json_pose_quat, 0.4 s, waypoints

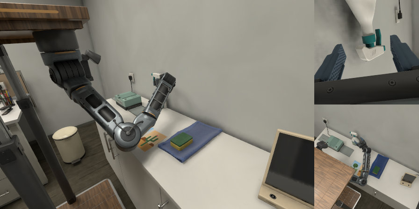R 821 -10 222, 44 86 -28, -89 45 0, 78. Camera 244 -777 471, 52 76 -39, 80 -60 -9
{"arm": {"position": [0.821, -0.010, 0.222], "rotation": [0.514, -0.418, 0.681, 0.313], "gripper": 0.078}}

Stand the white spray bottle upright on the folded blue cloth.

{"arm": {"position": [0.835, 0.026, 0.211], "rotation": [0.542, -0.400, 0.667, 0.318], "gripper": 0.047}}
